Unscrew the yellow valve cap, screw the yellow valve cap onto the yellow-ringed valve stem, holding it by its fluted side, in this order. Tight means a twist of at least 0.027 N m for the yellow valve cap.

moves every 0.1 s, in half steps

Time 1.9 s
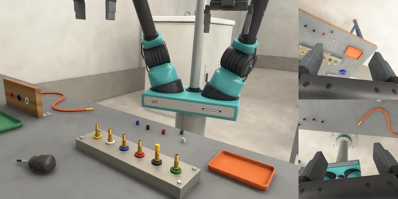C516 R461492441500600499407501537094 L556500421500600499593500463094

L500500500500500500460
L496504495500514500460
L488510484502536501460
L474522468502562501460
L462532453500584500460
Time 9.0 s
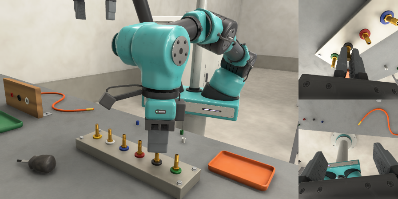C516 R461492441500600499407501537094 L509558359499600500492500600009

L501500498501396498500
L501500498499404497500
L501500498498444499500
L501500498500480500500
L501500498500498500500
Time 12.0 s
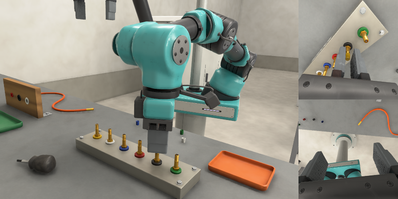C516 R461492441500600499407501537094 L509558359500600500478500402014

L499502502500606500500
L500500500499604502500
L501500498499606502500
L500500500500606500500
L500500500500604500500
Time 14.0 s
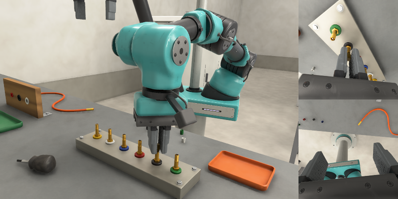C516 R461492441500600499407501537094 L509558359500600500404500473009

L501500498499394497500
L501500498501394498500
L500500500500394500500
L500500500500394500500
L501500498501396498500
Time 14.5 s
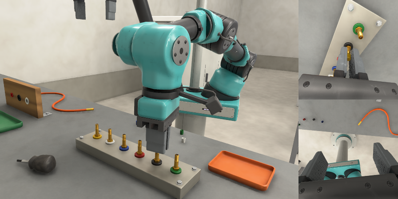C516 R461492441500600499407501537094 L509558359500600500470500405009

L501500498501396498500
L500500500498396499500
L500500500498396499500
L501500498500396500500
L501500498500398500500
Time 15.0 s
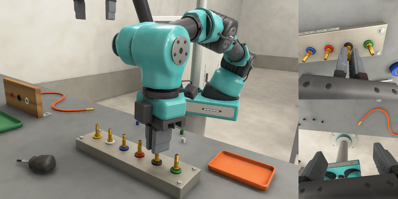C516 R461492441500600499407501537094 L509558359500600500563500422009

L501500498501396498500
L501500498501396498500
L501500498500396500500
L501500498500396500500
L501500498500396500500
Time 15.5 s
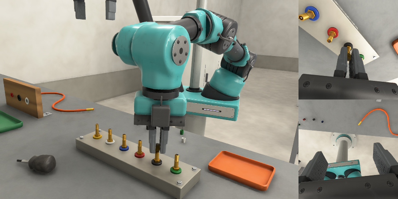C516 R461492441500600499407501537094 L509558359500600500600500509009

L501500498501396498500
L501500498501394498500
L501500498498396499500
L501500498498396499500
L501500498501394498500
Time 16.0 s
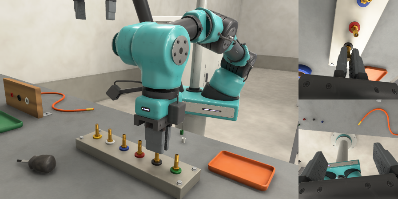C516 R461492441500600499407501537094 L509558359500600500547500588009

L501500498501396498500
L501500498500394500500
L501500498498396499500
L501500498499394497500
L501500498501408498500
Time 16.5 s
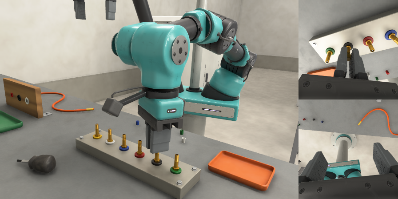C516 R461492441500600499407501537094 L509558359500600500460500592009

L501500498500450500500
hold
hold
L501500498500504500505
L501500498500512500500
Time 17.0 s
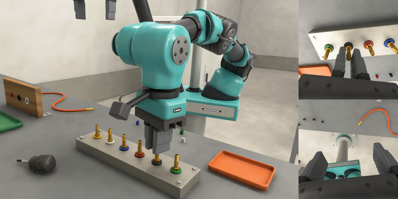C516 R461492441500600499407501537094 L509558359500600500442500582014

L500500500500548500500
L500500500499586502500
L500500500499602502500
L500500500500604500500
L499500502500606500500
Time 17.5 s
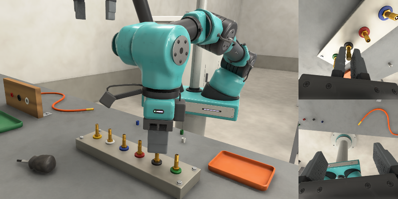C516 R461492441500600499407501537094 L509558359500600500510500600014

L500500500499606502500
L500498500499604502500
L500502500500604500500
L500500500500604500500
L500500500499604502500
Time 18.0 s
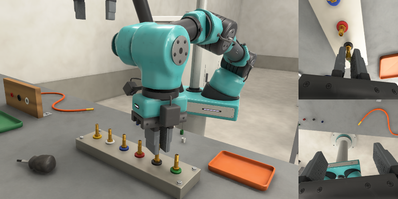C516 R461492441500600499407501537094 L509558359500600500593500537014

L500500500499606502500
L500500500500604500500
L500500500500602500500
L500500500500604500500
L500500500500606500500
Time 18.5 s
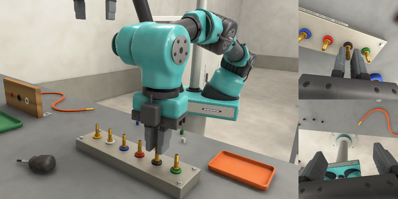C516 R461492441500600499407501537094 L509558359500600500582500443014

L500500500499606502500
L500500500499604502500
L500500500500606500500
L500502500500604500500
L500500500499604502500
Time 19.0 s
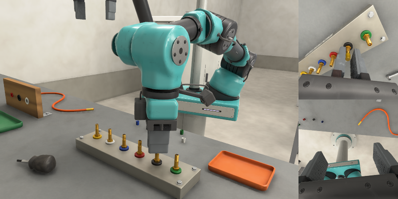C516 R461492441500600499407501537094 L509558359500600500498500400014

L500500500499606502500
L500500500500606500500
L500500500500604500500
L500500500500606500500
L500498500499604502500
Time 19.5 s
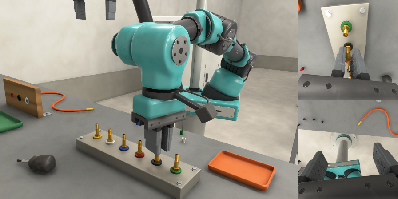C516 R461492441500600499407501537094 L509558359500600500415500447014

L500500500499602502500
L500500500499606502500
L500502500500606500500
L500500500500606500500
L500500500499578502500
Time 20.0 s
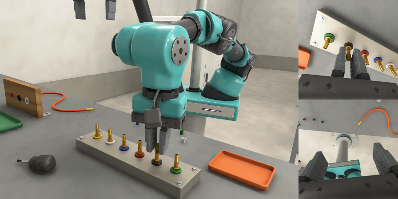C516 R461492441500600499407501537094 L509558359500600500408500540014

L500500500499534502500
hold
L500500500
L500498500500498500495
hold
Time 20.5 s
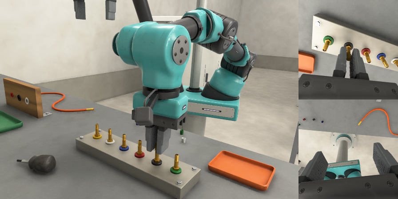C516 R461492441500600499407501537094 L509558359500600500411500546009

L500500500500494500497
L501500498501466498500
L501500498501428498497
L501500498500404500500
L501500498500396500500
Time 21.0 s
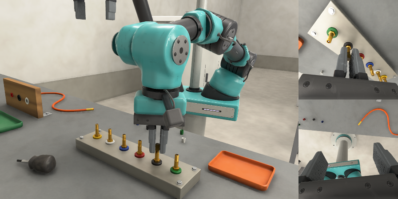C516 R461492441500600499407501537094 L509558359500600500400500492009

L501500498499394497500
L501500498499396497500
L501500498500394500500
L500500500500394500500
L500500500501396498500
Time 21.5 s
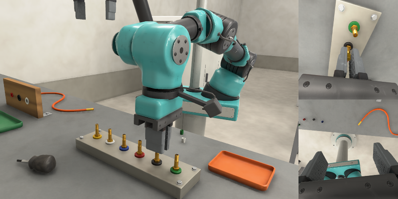C516 R461492441500600499407501537094 L509557359500600500452500412009

L500500500501396498500
L501500498500394500500
L501500498498396499500
L501500498501396498500
L501500498501396498500
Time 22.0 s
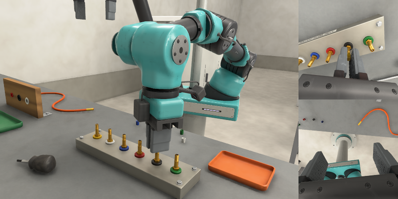C516 R461492441500600499407501537094 L509557359500600501546501411009

L501500498500396500500
L501500498498394499500
L501500498500396500500
L501500498500398500500
L501500498501396498500
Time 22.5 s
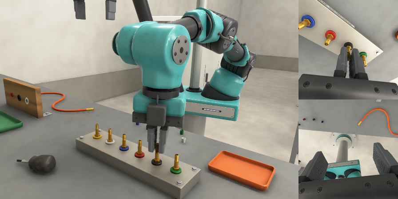C516 R461492441500600499407501537094 L509557359500600500599500489009

L501500498501396498500
L501500498499394497500
L501500498498394499500
L501500498500396500500
L501500498500394500500
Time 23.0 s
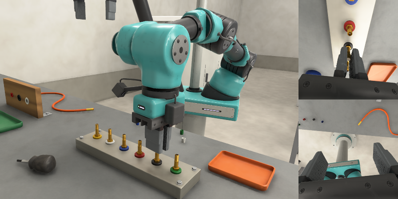C516 R461492441500600499407501537094 L509557359500600500563500577009

L501500498501394498500
L501500498501396498500
L501500498500396500500
L501500498498396499500
L501502498499396497500
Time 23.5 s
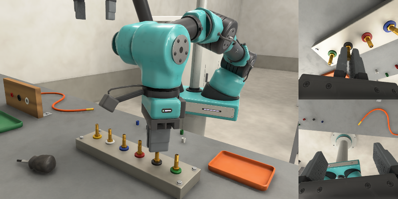C516 R461492441500600499407501537094 L509557359500600500470500596009

L501502498501410498500
L501502498500448500500
hold
L501502498500498500500
hold
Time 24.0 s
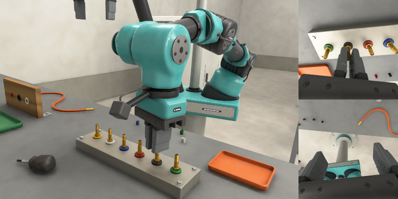C516 R461492441500600499407501537094 L509557359500600500440499580009

hold
L501500498498504499505
L501502498498514499500
L500502500500548500500
L499500502500586500500
